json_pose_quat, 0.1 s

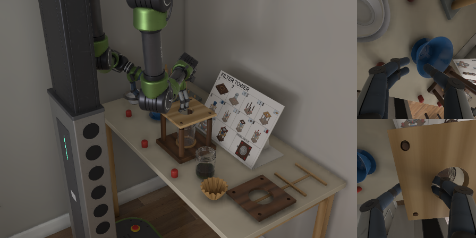R 373 66 187, 0 -2 -100, -1 -100 2, 55, tips 0 -36 144, 12 36 147, -12 36 147. L 368 360 112, 26 -30 -92, 58 -71 40, 28, tips 0 23 145, 12 -22 147, -12 -22 147. Base. Camera -596 -1386 1170, 48 71 -52, 83 -56 0
{"right": {"position": [0.373, 0.066, 0.187], "rotation": [0.011, 1.000, -0.004, -0.002], "gripper": 0.055, "thumb": [0.000, -0.036, 0.144], "index": [0.012, 0.036, 0.147], "middle": [-0.012, 0.036, 0.147]}, "left": {"position": [0.368, 0.360, 0.112], "rotation": [0.190, 0.921, 0.331, 0.073], "gripper": 0.028, "thumb": [0.000, 0.023, 0.145], "index": [0.012, -0.022, 0.147], "middle": [-0.012, -0.022, 0.147]}, "base": [0.000, 0.000, 0.000]}

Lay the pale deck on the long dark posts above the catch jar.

{"right": {"position": [0.373, 0.066, 0.180], "rotation": [0.013, 1.000, -0.004, -0.001], "gripper": 0.040, "thumb": [0.000, -0.004, 0.135], "index": [0.012, 0.009, 0.140], "middle": [-0.012, 0.009, 0.140]}, "left": {"thumb": [0.000, 0.023, 0.146]}}
